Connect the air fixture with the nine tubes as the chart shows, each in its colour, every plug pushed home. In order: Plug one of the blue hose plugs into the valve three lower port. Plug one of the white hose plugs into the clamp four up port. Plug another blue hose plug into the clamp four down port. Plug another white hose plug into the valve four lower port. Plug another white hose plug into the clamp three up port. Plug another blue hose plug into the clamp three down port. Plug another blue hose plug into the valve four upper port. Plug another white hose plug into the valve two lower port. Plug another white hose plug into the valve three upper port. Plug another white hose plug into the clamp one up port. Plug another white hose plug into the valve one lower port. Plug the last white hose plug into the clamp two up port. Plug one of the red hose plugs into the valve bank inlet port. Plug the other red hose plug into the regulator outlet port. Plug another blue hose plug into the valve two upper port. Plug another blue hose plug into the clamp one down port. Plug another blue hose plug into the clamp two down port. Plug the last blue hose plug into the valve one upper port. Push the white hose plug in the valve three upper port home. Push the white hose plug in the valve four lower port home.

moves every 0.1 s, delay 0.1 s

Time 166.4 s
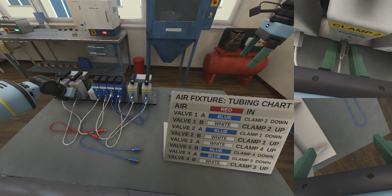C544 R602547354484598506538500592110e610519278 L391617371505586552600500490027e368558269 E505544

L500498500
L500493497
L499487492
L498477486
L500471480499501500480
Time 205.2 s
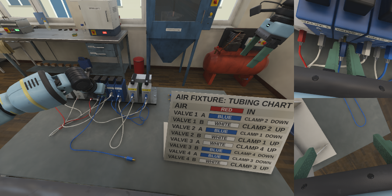C544 R602546354484598506538500592110e610519278 L436605365505586551600500491015e379560283 E505544

L501501508
L501501508e503497503
L501501508
L501501510
L501501512
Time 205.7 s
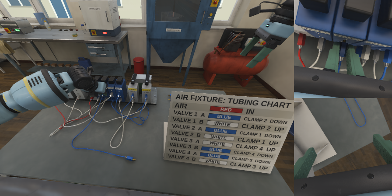C544 R602546354484598506538500592110e610519279 L436606367505586550600500491015e380560285 E505544

L501501513
L501501512
L501501514
L500502502500500500500
L500502503502500500500
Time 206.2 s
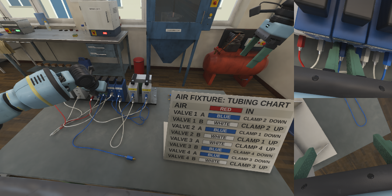C544 R602546354484598507538500592110e610519279 L436606369504587549600500491015e382560287 E505544

hold
hold
hold
hold
L501501501502501499500
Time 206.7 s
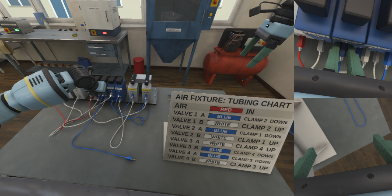C544 R602546354484598506538500592110e610519278 L436606368504587550600500491015e381560285 E505544

L501501499
hold
L501501499
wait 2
L501501499499500500512
hold
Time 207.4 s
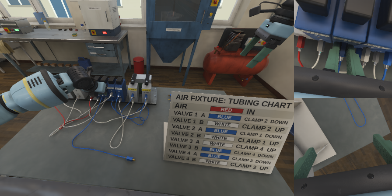C544 R602547354484598506538500592110e610519278 L436606368505585552600500490015e380560284 E505544

hold
hold
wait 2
L499496498
L499490494
L501484487500502500504
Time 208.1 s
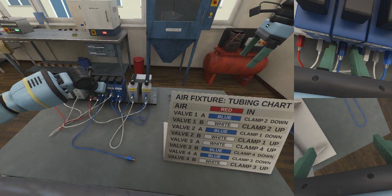C544 R602547354484598506538500592110e610519278 L436605367505586551600500490027e380560284 E505544

L506480477500507500500
L515483466500514500500
L525494456500523500500
L532503450500530500500e487498484
L534506448499532500500e490498487
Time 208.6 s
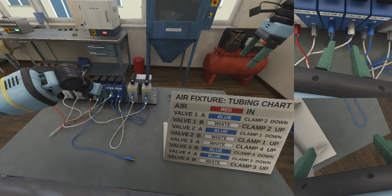C544 R602547354484598506538500592110e610519278 L443598352516586549595500469031e374557278 E505544

L535506448499532501500e492499490
L535506447500532500500e495500493
L534505446500532500500
R500501500 L534506446499532500500
L534505446499532500500
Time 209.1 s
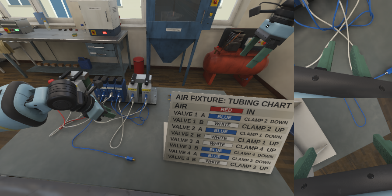C544 R602547354484598506538501592110e610519278 L461600323540586531561501421031e370557273 E505544

L533506446499532500500
L531510448499532500500
L529515450499532501500
L524523458500528501500e517513516
L517531471500523500500
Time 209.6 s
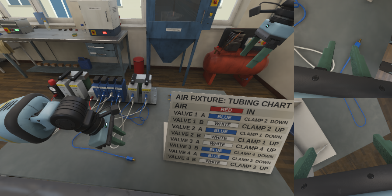C544 R602547354484598506538500592110e610519278 L478605294550587502504500400031e376562279 E505544

L509530483500515500500
L503521493500506500500
L500511499
hold
hold
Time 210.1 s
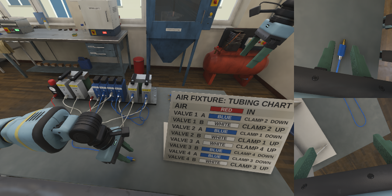C544 R602547354484598506538500592110e610519278 L483617285549587490481500402031e380568281 E505544

L500500500
hold
L499503499499501500500
L498509499499502500500
L498514499500502500500
L499516499500502500500
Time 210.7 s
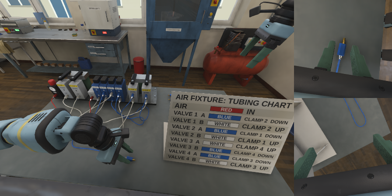C544 R602547354484598506538500592110e610519278 L483620285549587489479499402031e380569281 E505544

L499514499
L500511500
L500506500
L500502500
L500501500
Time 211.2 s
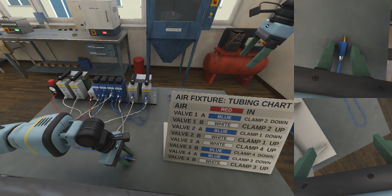C544 R602547354484598506538500592110e610519278 L482626285549586488478499403031e380572279 E505544

L500501500500500500469
hold
hold
hold
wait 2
L500493500
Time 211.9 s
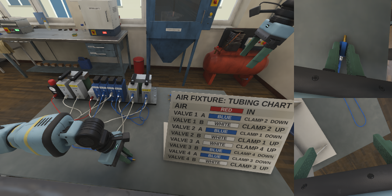C544 R602547354484598506538500592110e610519278 L482626285549586488478499403015e380572279 E505544

L498484501500499500500
L491470507500493500500
L482460514500487500500
L474457519500483500500
L469462523500481500500
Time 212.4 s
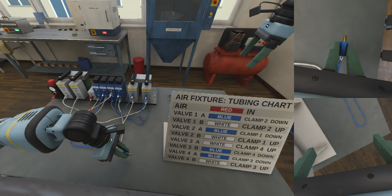C544 R602547354484598506538500592110e610519278 L478614288550587494488500401015e375566277 E505544

L464471526500480500500e475474472
L459480529499480500500e476477468
L455490532499480500500
L453496534500480500500
L451499535500480500500
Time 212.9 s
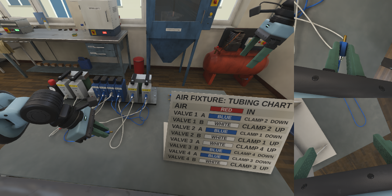C544 R602547354484598506538500592110e610519278 L457600303548587512526499403015e362553261 E505544

L450500535500480500500
L450501535501480500500
L450501534501480501500
L450500534500479501500
L450500534500479500500
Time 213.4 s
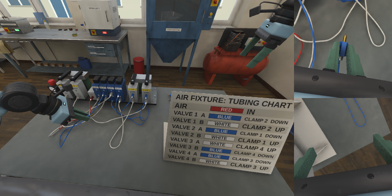C544 R602547354484598506538500592110e610519278 L430600322540587529560499420015e357549248 E505544

L449501534500480500500
L449501534500480501500
L449500534500480501500
L450500534500480500500
L450500533500480500500e503500511
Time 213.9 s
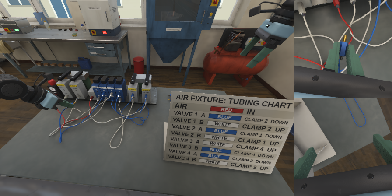C544 R602547354484598506538500592110e610519278 L402600341526587542586499449015e357548248 E505544

L450502533500480501500
L451505532501480501500
L456510529500480501500
L471513525500486501500
L488515521500493500500
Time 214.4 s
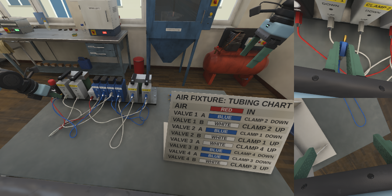C544 R602547354484598506538500592110e610519278 L375602358508587548599499484015e360550256 E505544

L498512515501497500500
L502506509
hold
L500500501
hold
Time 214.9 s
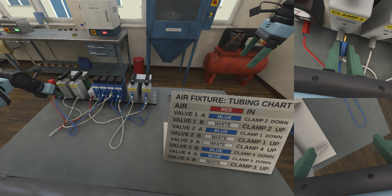C544 R602547354484598506538500592110e610519278 L372607365505587549600499491015e363553262 E505544

hold
hold
L500499502
L499498504
L498497505
L498497505501500500500
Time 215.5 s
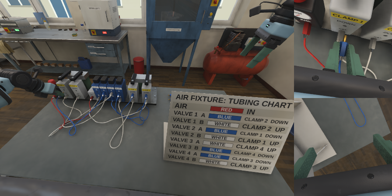C544 R602547354484598506538500592110e610519278 L372606366505587549600499491015e363553263 E505544

L498498504
L498498504
L499498505
L500499506
L501500506
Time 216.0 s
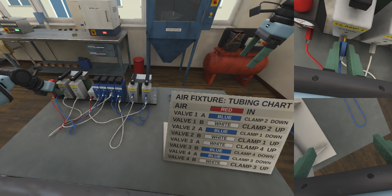C544 R602547354484598506538500592110e610519278 L371605369505586550600499491015e364554265 E505544

L501500505
L500500505
L501500506
L501500507
L501500508
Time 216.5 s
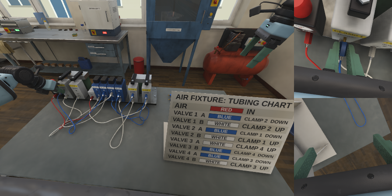C544 R602547354484598506538500592110e610519278 L371605371505587550600499491015e366554268 E505544

L501500509
L501500510
L501500511
L501500513
L501500512
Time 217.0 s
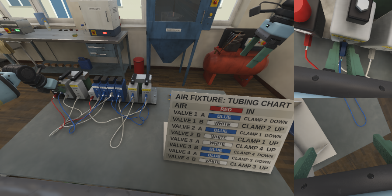C544 R602546354484598506538500592110e610519278 L371605374505587549600499491015e367555271 E505544

L501500513
L501500516
L500502503501500500500
hold
L501501503502500500500
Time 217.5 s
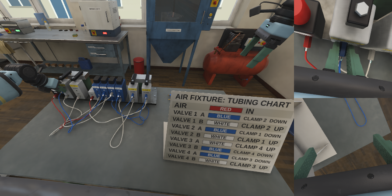C544 R602546354484598507538500592110e610519278 L371605374505588548600499491015e368555272 E505544

L501501504
hold
hold
L501500502503500500500
L500500500
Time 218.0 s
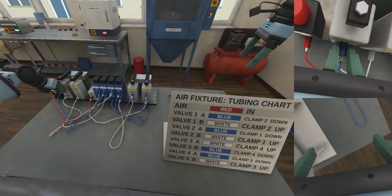C544 R602547354484598506538500592110e610519278 L371605373505587548600499491015e368555270 E505544

L500500499
hold
hold
L501500500500500500512
hold
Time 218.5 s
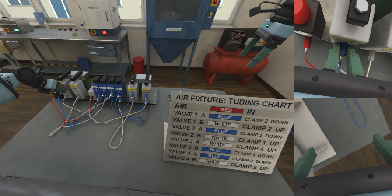C544 R602547354484598506538500592110e610519278 L371605373505586551600500491015e367555268 E505544

hold
hold
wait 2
L499497498
L499490494
L502482487500501500500
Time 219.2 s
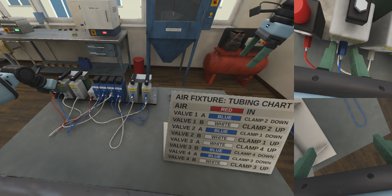C544 R602547354484598506538500592110e610519278 L371604372505586551600500491027e366555268 E505544

L506476478500502500500
L515476470501504500500
L528483462502506500500
L537489458502508499500
L540490458502508499500
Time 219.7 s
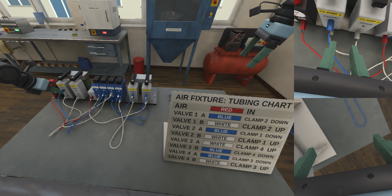C544 R602547354484598506538500592110e610519278 L380594357508585552599500484027e360550255 E505544

L543492461502508499500
L546493467502509499500
L549494474502509499500
L552496480502509498500
L555497486502509498500
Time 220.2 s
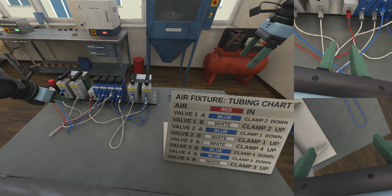C544 R602547354484598506538500592110e610519278 L405589339517582554595500469027e356546243 E505544

L558498491503509498500
L560498495503509498500e509507529
L561498498503509498500
L561498499503509498500
L561500498502509498500
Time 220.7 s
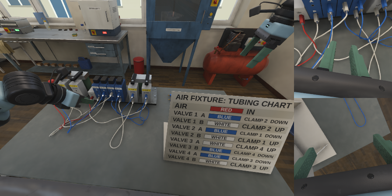C544 R602547354484598506538500592110e610519278 L437588335529578555588499453027e360550256 E505544

L561498498503509498500
L561498497503509498500e528510541
L560499498503509498500e531508540
L558500501503508498500
L556503503502507499500
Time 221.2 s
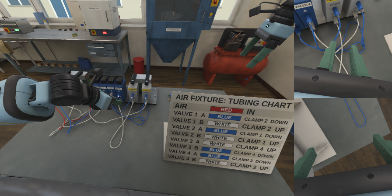C544 R602547354484598506538500592110e610519278 L471588334541574553579499439027e374556279 E505544

L553505506502507499500
L551507509502506498500
L548509511501505499500e538508524
L546511514501505499500e538506521
L544511517501504499500
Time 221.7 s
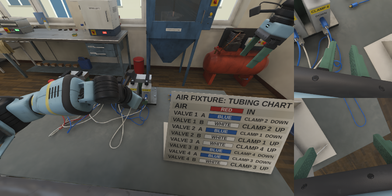C544 R602547354484599506538500592110e610519278 L499591339548572549572500430027e396562296 E505544

L542513519501503499500
L541514520501503499500
L540515520500503500500
L540515520500503500500
L538515520501503499509e538502506
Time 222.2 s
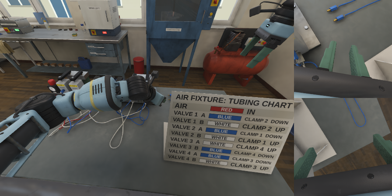C544 R602546354484598506538500592110e610519278 L523599349552572547567500426027e418567303 E505544

L534515520
L529514519500501500500
L525516518500501500500
L522515519
L519516519
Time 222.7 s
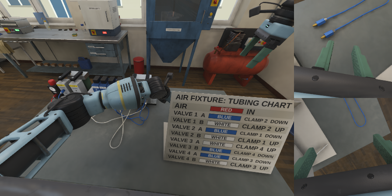C544 R602547354484598506538500592110e610519278 L540607360554571545565500424036e438568305 E505544

L517515518
L515515518500500500500
L515515518
L515515517
L512512514
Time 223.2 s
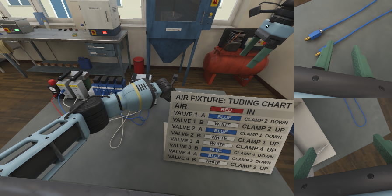C544 R602547354484598506538500592110e610519278 L550616369554571545564500423036e455570303 E505544

L507508510
L503505506
hold
hold
hold
hold
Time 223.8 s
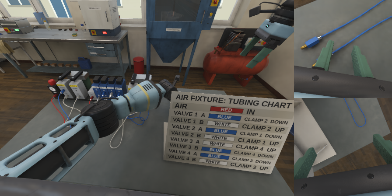C544 R602547354484598506538500592110e610519278 L553619373554571546564500424036e464570300 E505544

L502503503500500499500
L504506506501501498500
L505508507502501498500
L505509506502500498500
L503511503
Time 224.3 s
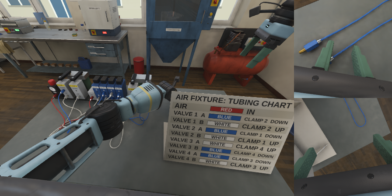C544 R602547354484598506538500592110e610519278 L554621375556569546564500423036e468571298 E505544

L501512501
L499510501
L500506500
L500503500
hold
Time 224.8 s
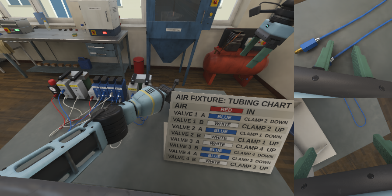C544 R602547354484598506538500592110e610519278 L555626376557568547564500423036e472572296 E505544

hold
L500503500499500500464
hold
hold
hold
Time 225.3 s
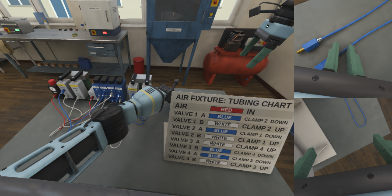C544 R602547354484599506538500592110e611519278 L555626377556568547564500423008e473572296 E505544

hold
hold
hold
hold
L501499498
L499494497
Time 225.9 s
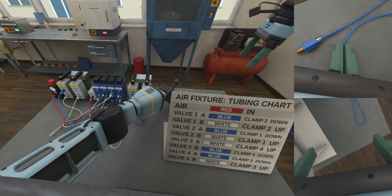C544 R602547354484598506538500592110e610519278 L555625377556568547564500423003e472572296 E505544

L495485495
L491478492e469494514
L485478486e461494515
L480481479499500501500e455498513
L476483474e454499510
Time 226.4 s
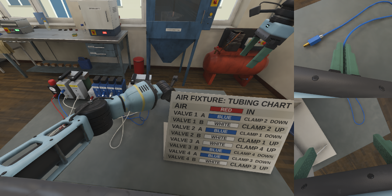C544 R602547354484598506538500592110e610519278 L550617371556568547564500423003e458571302 E505544

L474482472499500501500
L472481472
L471483472499500501500
L468483474
L465482476
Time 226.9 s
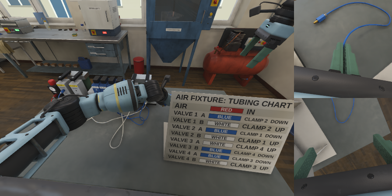C544 R602547354484598506538500592110e610519278 L535607355555570546564500424003e434570305 E505544

L462482478
L461482479e457491493
L462481479500502500500e458487492
L464479479500503499500
L467476477500504499500
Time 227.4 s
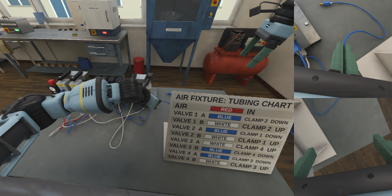C544 R602547354484598506538500592110e610519278 L514596343556569545563500423003e411566302 E505544

L471473476500506499500
L475470475500508498500
L479467474501510497500
L484465473501512497500
L487462472500514497500
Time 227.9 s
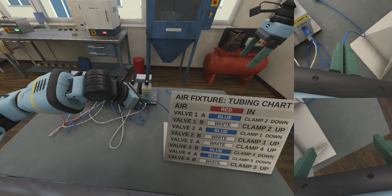C544 R602547354484598506538500592110e610519278 L500580329564567538552498415003e392559294 E505544

L489460471500515497500
L490459470501515497500e482480488
L490459470501516497500
L490458470501516496500
L490458469501516496500
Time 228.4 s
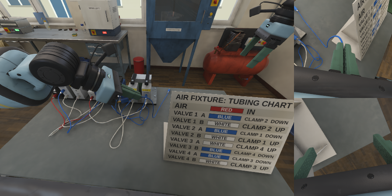C544 R602547354484598506538500592110e610519278 L494559313576563519527497404003e381549287 E505544

L489459469501516497500
L489459470500516496500
L489458470500516496500
L489458470501515496500
L489458469501515496500e500488499
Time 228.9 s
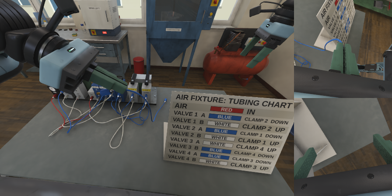C544 R602547354484598506538500592110e610519278 L487537296582557498499498400003e377544283 E505544

L489459470501516496500e501489501
L489462473501515497500
L492472480500511497500
L495481487500507498500
L498491494
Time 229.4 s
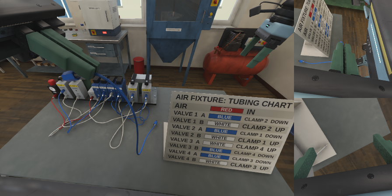C544 R602547354484598506538500592110e610519278 L482519282582553479476500403002e378539284 E505544

hold
hold
L500500500
hold
hold
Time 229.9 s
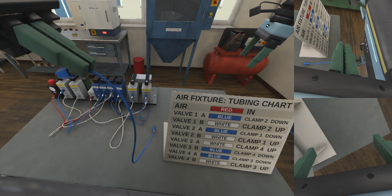C544 R602547354484598506538500592110e610519278 L482517281582553478474500403002e379538285 E505544

hold
hold
L492502498501501502500
L481504495502503505500
L468506490503504509500
